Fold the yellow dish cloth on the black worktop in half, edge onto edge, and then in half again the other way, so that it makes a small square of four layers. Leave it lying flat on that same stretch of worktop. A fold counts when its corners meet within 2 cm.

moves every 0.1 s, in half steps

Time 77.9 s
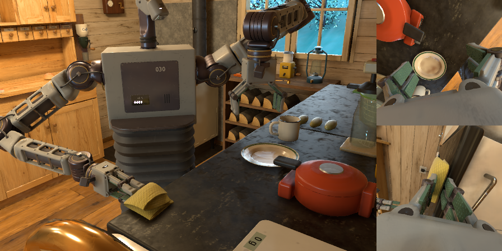C520 R461618443580506440496600504021e329605530 L548570470500600501401500488112e596507558

R500500500491502489497
R500500500
R500500500498500498496
R500498500502500502500
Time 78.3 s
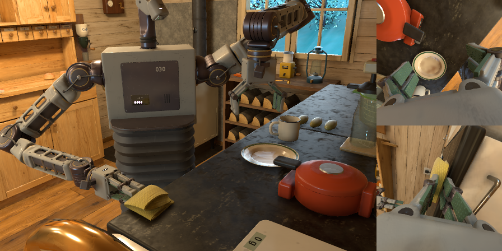C520 R461619442579500439500600500014e334614537 L548570470500600501401500488112e596507558

R500500502504500504497
R498496502e495488488
R498496502502500502500e498496494
Re498496494
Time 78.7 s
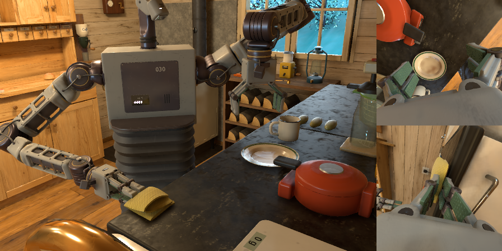C520 R461619442579503439498600502012e332611534 L548570470500600501401500488112e596507558

hold
hold
R502490504504500504500
R500484504507500511500
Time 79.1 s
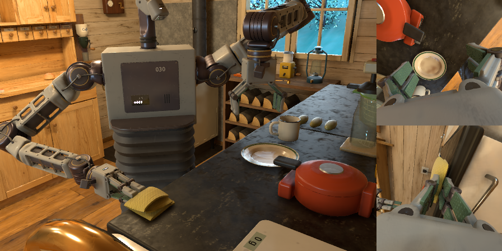C520 R461618443579505439496600503012e331608532 L548570470500600501401500488112e596507558

R498482502509500513500
R498484500509500513500e483438455
R500482500509500511500
R500482502509500511500
